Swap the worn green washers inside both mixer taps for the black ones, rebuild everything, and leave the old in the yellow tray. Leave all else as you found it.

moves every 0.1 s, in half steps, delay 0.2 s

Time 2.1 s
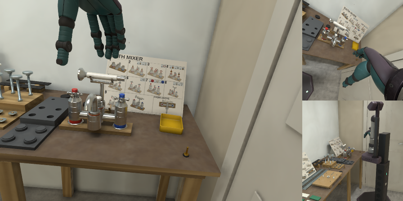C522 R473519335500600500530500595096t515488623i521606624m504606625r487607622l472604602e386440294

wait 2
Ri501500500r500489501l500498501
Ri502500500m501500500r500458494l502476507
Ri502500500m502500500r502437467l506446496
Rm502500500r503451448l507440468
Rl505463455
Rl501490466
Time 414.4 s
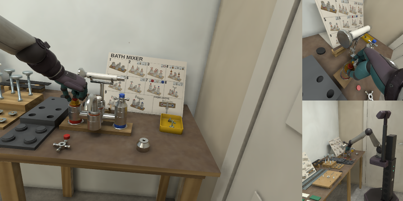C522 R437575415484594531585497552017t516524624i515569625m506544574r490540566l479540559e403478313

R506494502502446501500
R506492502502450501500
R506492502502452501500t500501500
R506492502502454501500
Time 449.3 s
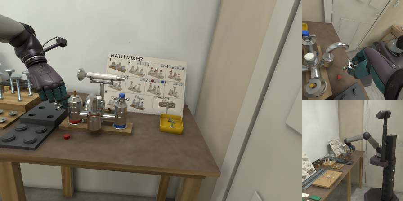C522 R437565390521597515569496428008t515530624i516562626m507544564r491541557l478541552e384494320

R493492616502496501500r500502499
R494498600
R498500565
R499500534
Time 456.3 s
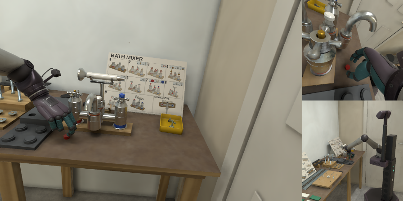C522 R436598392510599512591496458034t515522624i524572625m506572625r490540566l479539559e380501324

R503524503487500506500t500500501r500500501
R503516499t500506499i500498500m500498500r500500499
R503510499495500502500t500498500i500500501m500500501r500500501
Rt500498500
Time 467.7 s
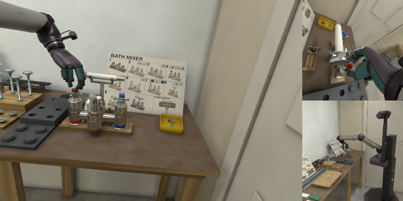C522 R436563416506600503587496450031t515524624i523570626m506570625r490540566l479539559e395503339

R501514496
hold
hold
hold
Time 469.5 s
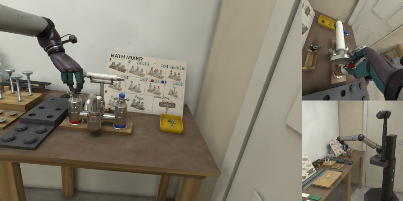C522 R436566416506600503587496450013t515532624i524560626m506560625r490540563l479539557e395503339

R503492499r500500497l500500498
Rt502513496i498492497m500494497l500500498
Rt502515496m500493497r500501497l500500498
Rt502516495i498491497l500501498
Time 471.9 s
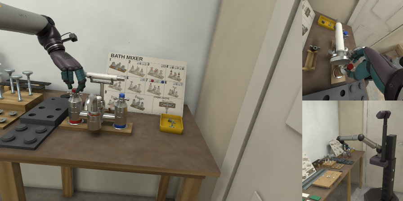C522 R436563416506600503587496450034t514522624i524571626m506571625r491540565l479539559e395503339

hold
hold
R500474470505494498500t501495500i499505500m500506500
R500452445510490495500t501487500i499513500m500514500
R500426415515484493500t500488500i500512500m500512500
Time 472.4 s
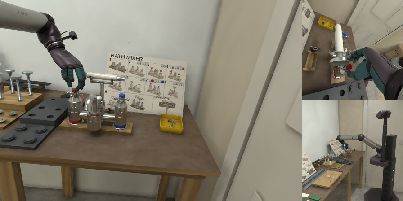C522 R436562416506600503587496450034t515522624i524571626m506571626r490540566l479539559e395502338

R501416401518482491500
R501412394518482491500e487406351
R501412394520482492500
R501420403518484491500
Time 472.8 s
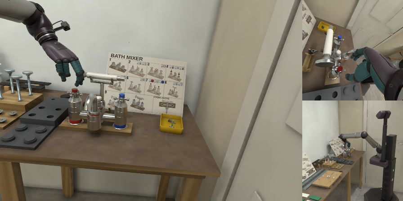C522 R435552405509599511590496457059t515510625i524584626m507584626r490540566l479539559e391487318

R502432416515486493500
R503454444
R502476469
hold
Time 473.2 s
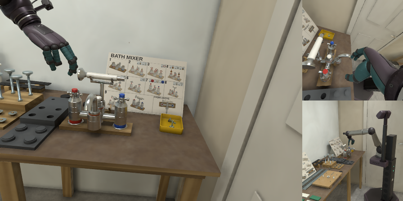C522 R436539391512597522594496465060t515509624i524584626m507584626r490540566l479539559e395476298

hold
R501498496500500500500
hold
hold
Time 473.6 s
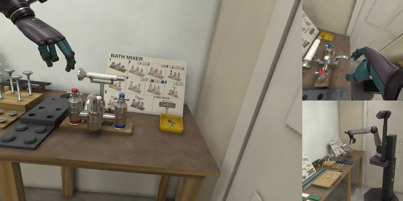C522 R436538388512597523594496466060t515509624i524584626m507584626r490540566l479539559e396475296

hold
hold
hold
hold
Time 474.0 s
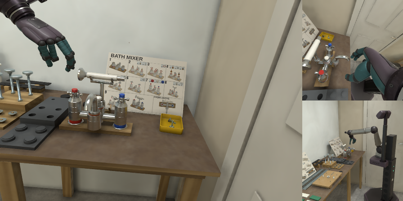C522 R436537388512597523594496466060t515509624i524584626m507584626r490540566l479539559e396475296

hold
hold
hold
hold
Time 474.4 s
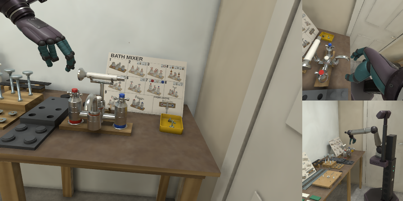C522 R436538388512597523594496466060t515509624i524584626m507584626r490540566l479539559e396475296

done
